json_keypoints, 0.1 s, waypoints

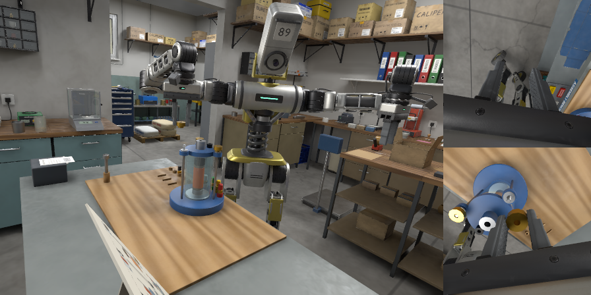R 413 -325 1156, 0 0 -100, 8 -100 0, 28. L 402 351 1151, 0 0 -100, 59 -81 0, 37. Base. Camera 1218 -205 1301, -96 2 -26, 0 100 9
{"right": {"points": [412.3, -325.4, 1275.6, 410.5, -301.4, 1155.6, 414.5, -349.6, 1155.6]}, "left": {"points": [402.0, 350.6, 1270.9, 418.7, 327.7, 1150.8, 384.7, 373.8, 1150.9]}, "base": [0.0, 0.0, 0.000]}

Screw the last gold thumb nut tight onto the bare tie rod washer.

{"right": {"points": [416.7, -312.4, 1269.0, 414.1, -292.9, 1149.0, 419.7, -332.1, 1149.0]}, "left": {"points": [401.7, 350.4, 1270.9, 418.4, 327.3, 1150.9, 384.7, 373.6, 1150.9]}}
